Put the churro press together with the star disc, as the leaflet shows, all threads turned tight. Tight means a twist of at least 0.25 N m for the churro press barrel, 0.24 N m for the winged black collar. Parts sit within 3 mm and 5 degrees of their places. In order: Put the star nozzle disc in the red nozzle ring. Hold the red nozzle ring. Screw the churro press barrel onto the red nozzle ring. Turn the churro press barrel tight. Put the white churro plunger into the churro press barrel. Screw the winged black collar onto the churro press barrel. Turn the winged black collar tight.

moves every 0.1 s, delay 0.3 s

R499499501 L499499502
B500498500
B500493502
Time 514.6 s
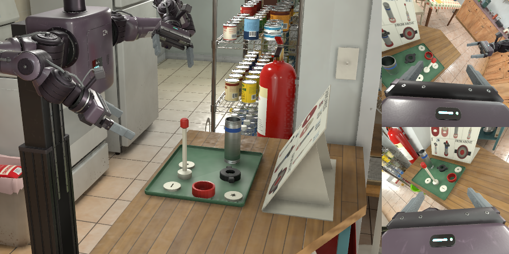C520 R458619575570560539536518409110e337571578 L489592650510555417416460463110e492586773

B500487504
B500480505
L498500497 B501473506
B501466508
B501461510
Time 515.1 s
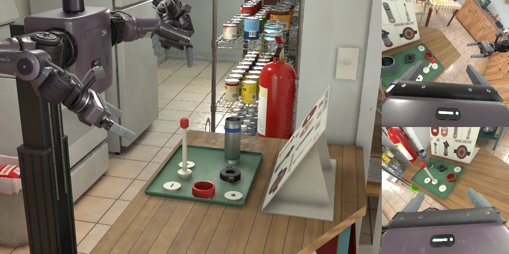C520 R458618573569560540537518409110e337571575 L488592648510555417416459463110e491586770

B501457511
B501453512
B501449513
B501445514
R499500500 B502442514
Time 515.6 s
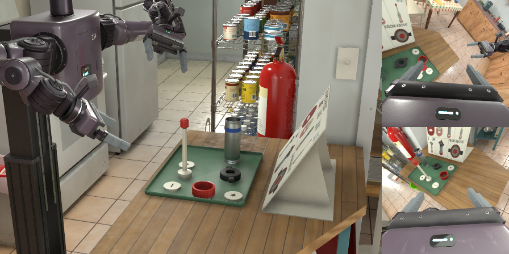C520 R457619554568560542540518410110e336571555 L483592630513555417418459460110e483586755

B502440515
B501440515
B501440515
B502440515
B502441515
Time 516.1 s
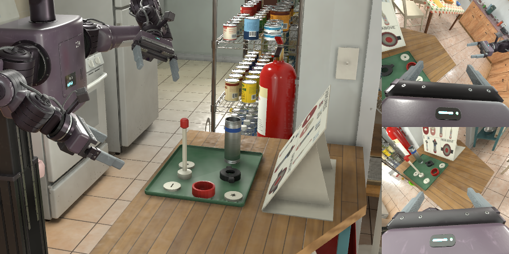C520 R455619527565560546545518413110e335571522 L478592604518555418420460455110e471586730

B501444514
B501446513
B501450513
B501454512
B501459510
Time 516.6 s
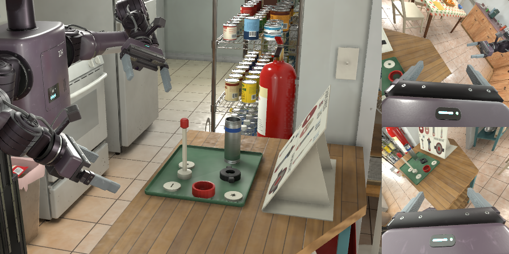C520 R456619499563560550550518415110e336571487 L474592577522555420423460451110e459586702

B501464509
B501470508
B500475506
B500482504
B500489503
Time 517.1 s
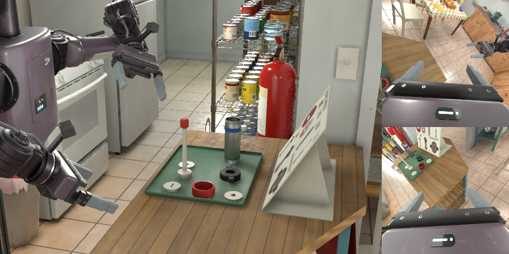C520 R457619479561560552553518417110e337571461 L472592558526555421425460448110e452586681

B500495502
hold
hold
hold
hold
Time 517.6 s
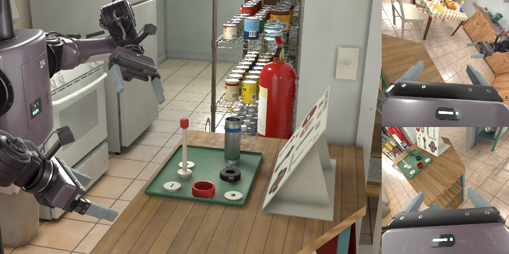C520 R457619474560560553554518418110e338571451 L471592552527555421426460447110e449586674

hold
hold
hold
hold
R505503511499497500475 L506507505501497499460
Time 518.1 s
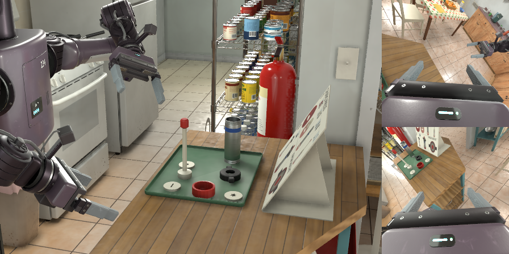C520 R457619474560560553554518418110e338571451 L471592552527555421426460447110e450586674

R512509522499493499500 L513516508502494499500
R518514531499490499500 L521524512503491499500
R522516538498488499500 L527530516504488498500
R524517541498487498500 L528533519505486498500
R523517542499487497500 L527534521506485499500
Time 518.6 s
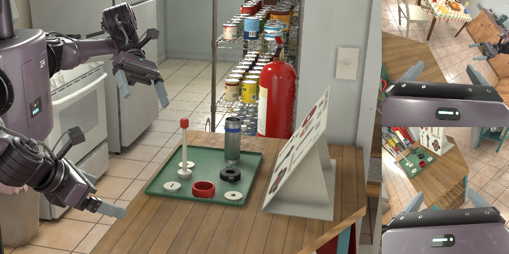C520 R461622480556560557560517422110e343571448 L476597554532556424429462441107e449587674

R522517542499487497500 L526534522506484499500
R522517542499487498500 L524533523506484499500
R523517541499487498500 L523531525507483499500
R524518541499487497500 L522530525507482498500
R523518541499487497500 L521529524506483498500
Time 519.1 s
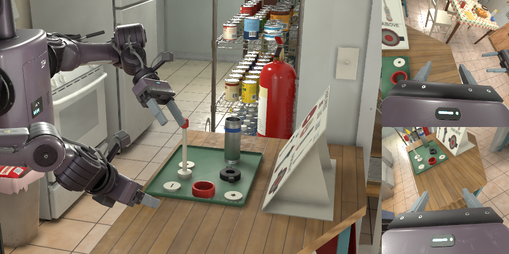C520 R475632502542560568579513440085e368576436 L492616565552562442447470420070e446592676

R523517541499487497500e559518509 L520528524506483498500
R523517541500486498500 L519529522506482498500
R523517540500487497500 L520530521506482498500
R523518540500487497500 L521532519506482498500
R523518540500487497500 L521534516506482498500
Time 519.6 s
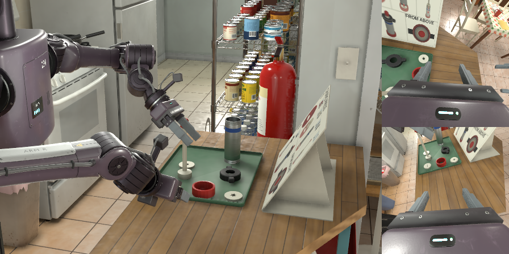C520 R489642525526559576592508462085e400588436 L504632578569566470476482405070e448596673

R523517540500487497500 L522535514506483498500
R522517540500487497500 L523536512505484498500
R522516539501488497500 L522536508505484498500e512514471
R521516537501488497500 L519533505505485499500e513514468
R516513529501491498500 L515525502504489500500
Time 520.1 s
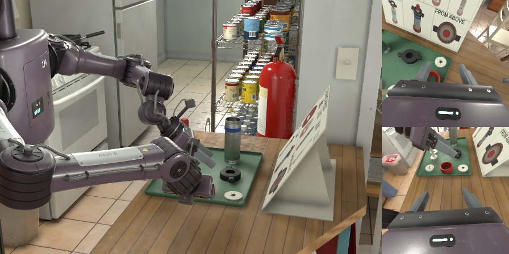C520 R503653547508558581599504488085e429596451 L518652587576565502508494401070e454604662

R511507520501494498500 L509517501502493500500
R504503510500497499500 L503507500501496499500
L499501500
R498499500
hold
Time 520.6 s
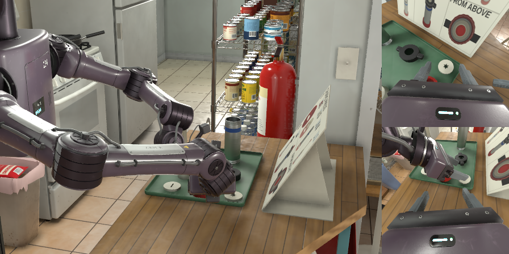C520 R513660563495556583600500506085e447597472 L527666589574563523529500404070e459611648

hold
hold
L498498500
hold
hold
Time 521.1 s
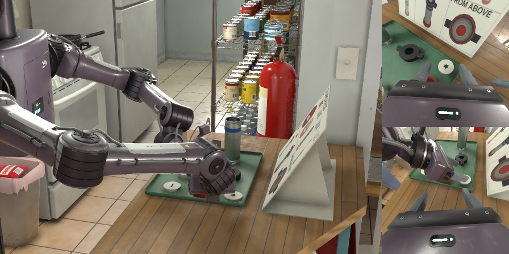C520 R513660563495556583600500506085e448597473 L527667589574563523530500405070e459611648

hold
R499499500 L504505500
L510512501
L512515503
L510516502
L506514502
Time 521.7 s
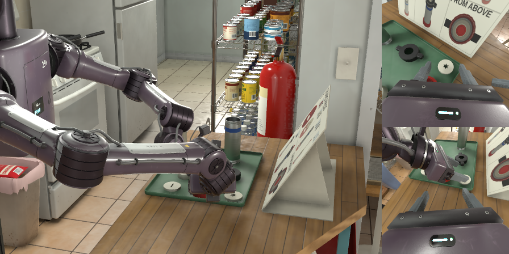C520 R513660563495556583600500506085e448597473 L528667589574563523530500405070e459610648

L503512501
L500506501
L499501500
hold
L499499500500500500473
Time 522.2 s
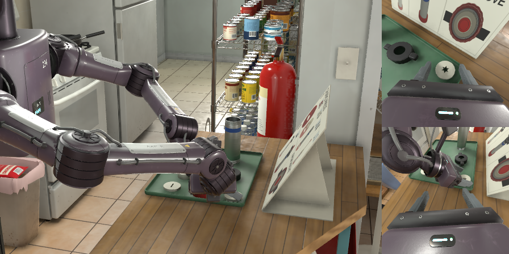C520 R513660563495556583600500506085e448597473 L533676590574563523530500405070e461607647

hold
hold
hold
hold
hold
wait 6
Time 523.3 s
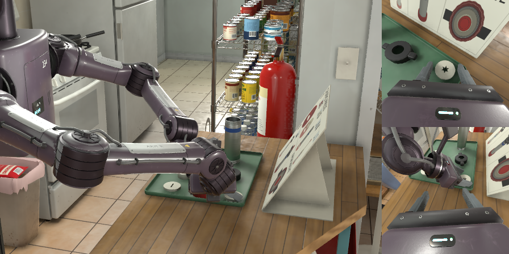C520 R513660563495556583600500506085e448597473 L533677590574563523530500405056e461606647

hold
L498499500500500500490
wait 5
L499487500500501500500
L497474500500502500500
L493469500500507501500
L490472500500512501500
L487477500500515500500
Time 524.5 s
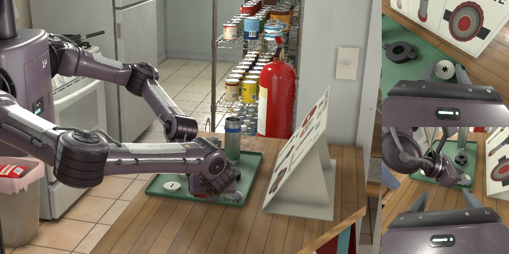C520 R513660563495556583600500506085e448597473 L533675590574563523529500404050e461606648

L483483501500515500500
L478487502500515500500
L475490502499516500500
L475495505499516500500
L476500507500515500500
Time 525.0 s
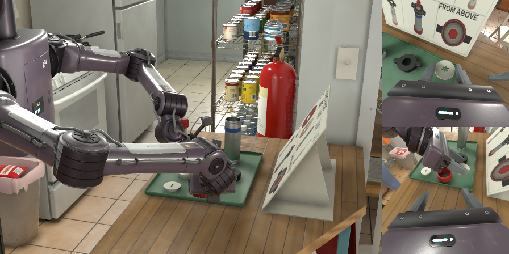C520 R513660563495556583600500506085e448597473 L527661590577563506508500400050e458597661

L479507509500515500500
L483513510500514500500
L489516508500510499500
L493517504500506499500
L497511501
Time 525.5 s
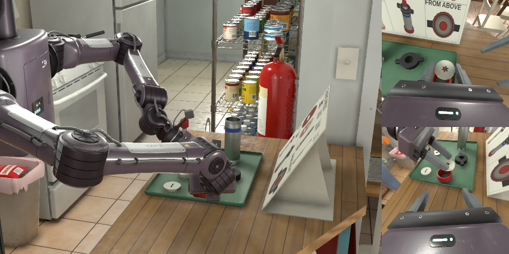C520 R513660563495556583600500506085e448597473 L515660593575564483478500402050e445588678

hold
hold
hold
hold
hold
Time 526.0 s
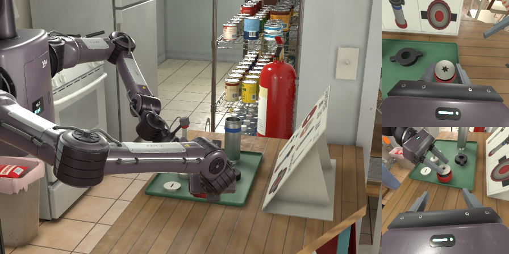C520 R513660563495556583600500506085e448597473 L512667595574563476468500405050e440589682

hold
L499500499
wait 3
L498504499
L498508499
L499508499
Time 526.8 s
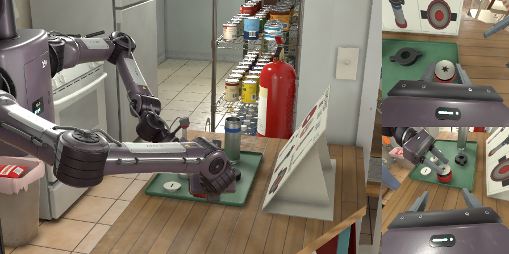C520 R513660563495556583600500506085e448597473 L512667595574563476469500405050e440589682

L499506499500500500510
hold
L499500500
hold
hold
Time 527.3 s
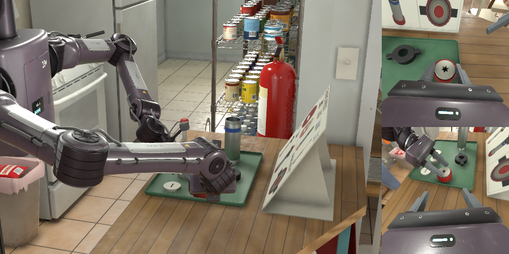C520 R513660563495556583600500506085e448597473 L512671595574563476469500405050e441591681

hold
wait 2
L500488499499499500500e501494501
L502477497497497503520e502490500
L507472491491491509500e510489494
L513471488486484515500
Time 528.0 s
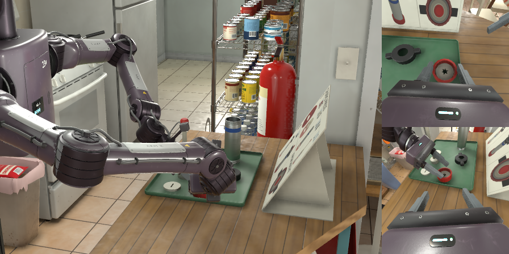C520 R513660563495556583600500506085e448597473 L512671595574563476469500405060e441591681

L517470498484478519500
L518470511483474521500
L516471524484473521500
L515472533485473520500
L514474538487473518500
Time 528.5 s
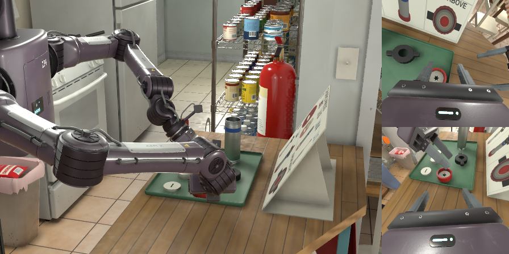C520 R513660563495556583600500506085e448597473 L517657593565573478493477403069e446585677

L513476541489473517500
L512479542491471517500e508487492
R499500500 L512482543492470518500e510483489
R498503507502500500500 L511487544493469518500e511477486
R496506517503500500500 L509490546495467517500e513474482
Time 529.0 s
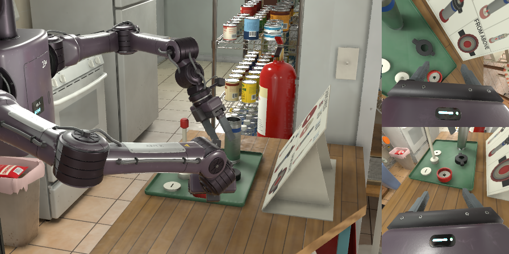C520 R513660563495556583600500506085e448597473 L526642611545588485552461424080e447579677

R495508525504500500500 L508493548497466516500e516472476
R495508529505500500500 L507497548498465516500e519474469
R495509529506500500500 L506498546500466515500e524480460
R496509528506500500500 L505499540502470513500e527490453
R496509525505500500500 L504502527503479508500e523499459
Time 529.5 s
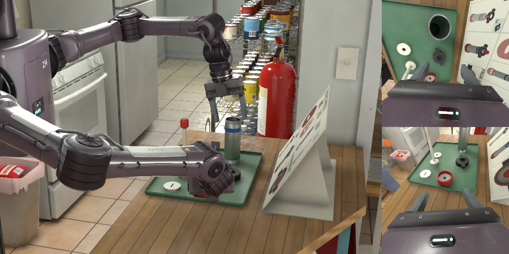C520 R512663570495553585600500506085e449601476 L533636636519598493595480476080e451567670

R496507521504500500500 L502506514502488504500e515505472
R496503513 L498507506e509505484
L497503501501499500500e504503492
R498498500 Le504504494
hold
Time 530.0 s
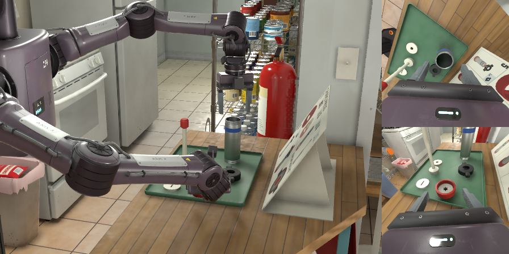C520 R511668585494545589600500506085e451608485 L537637655500600499597500523080e461561652

hold
hold
hold
R497499499 L496499499
R497498498 L494499499
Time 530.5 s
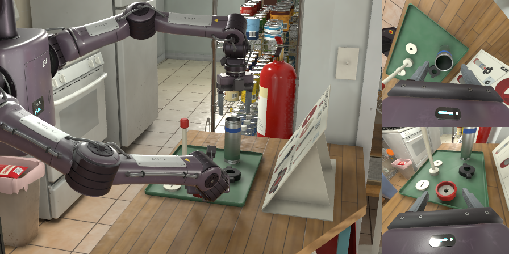C520 R511668587494544589600500506085e451608486 L537638655500600500597500524080e462561651

L495499498
hold
R498499499
hold
R499501501 L497503499
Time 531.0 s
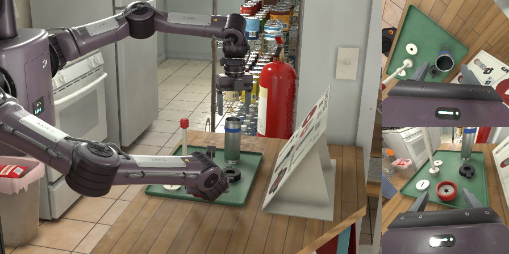C520 R510668586494544589600500506085e450608486 L536638655500600500597500524080e461561653

R499507508 L496511498
R498513513 L496518497
R498514515 L497520498
R498512514 L497518499
R498509513 L497516498
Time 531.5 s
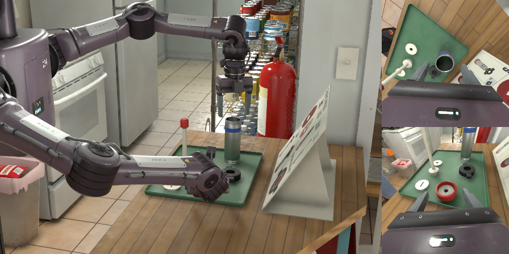C520 R510669588494544590600500506085e451609487 L536641655500600500597500524080e461562653

R498505509 L497512498
R498502504
L497500499
hold
R498499499500500500472 L497499499500500500464
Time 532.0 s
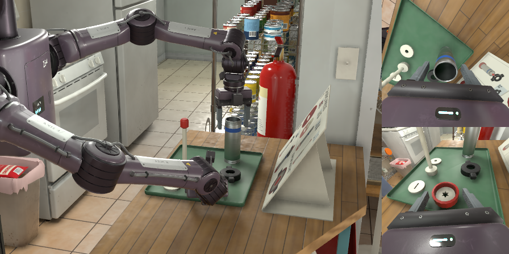C520 R510676596494544590600500507085e452612496 L536651655500600500597500524080e461567655

hold
hold
hold
hold
hold
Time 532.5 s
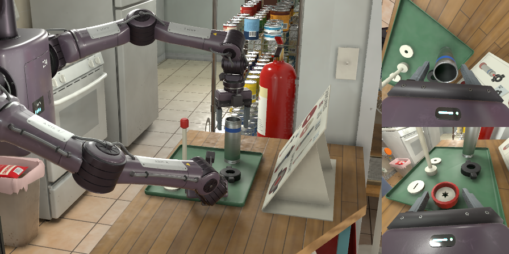C520 R510676596494544589600500506078e452612496 L535651655500600500597500524080e461567655

hold
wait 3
L497486497500495500500
L496475494500490500500
L492473484500487499500
L487479474500485500500e494485501
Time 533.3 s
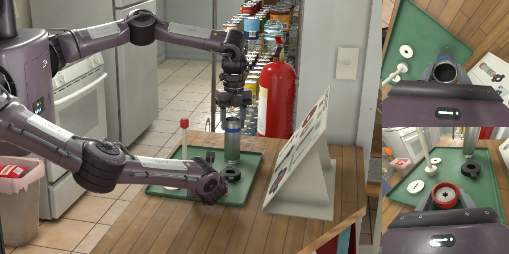C520 R510676596494544589600500506067e452612496 L536651655500600500597500524053e461567655

L483484465500483500500e495483499
L480489457500482500500e496485498
L479491452500481500500e498487495
L478492451500480501500e500488491
L477493450499480501500e502490489
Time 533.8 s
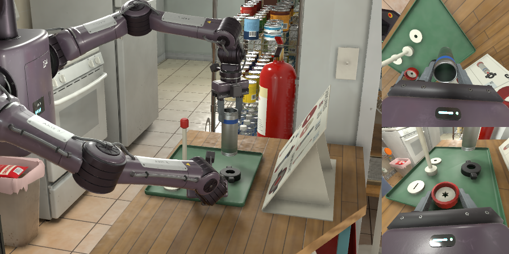C520 R510676596494544589600500506067e452612496 L531640644501600500588500548053e458559657

L478494449499480500500e503490486
L478495449500479500500e505493484
L477498451500478500500e507497483
L479503457500478500500e507497482
L483508464499479500500e508500483
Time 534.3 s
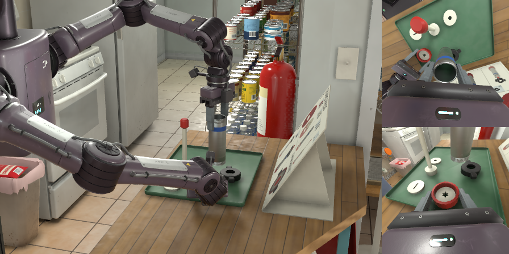C520 R510676596494544589600500506067e452612496 L520637618500600500564500577053e456552655

L488513476499485500500e508505488
L493515488499492500500
R498499500 L496510496
L498502499500499500500
hold
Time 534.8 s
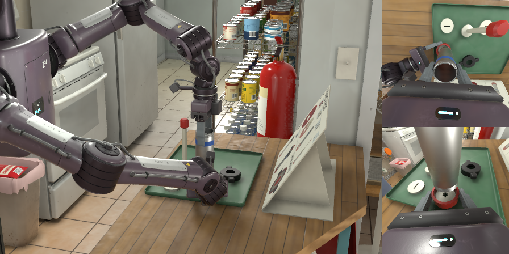C520 R510676596494544589600500506067e452612496 L510640596500600500531500595053e459551648

hold
hold
hold
L500498500
hold
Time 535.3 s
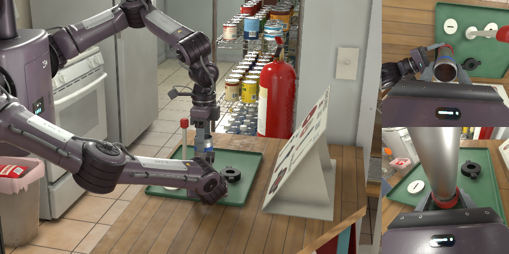C520 R510676596494544589600500506067e452612496 L510643595500600500528500596053e460552648

hold
hold
L499500499
L499502499
L499504499
L499504499
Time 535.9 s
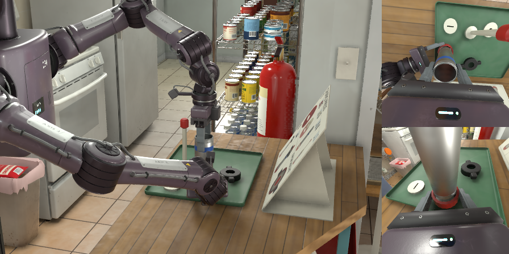C520 R510676596494544589600500506067e452612496 L510643596500600500528500596053e460552647

L498503499
L498504499
L499503499
L498498499
hold
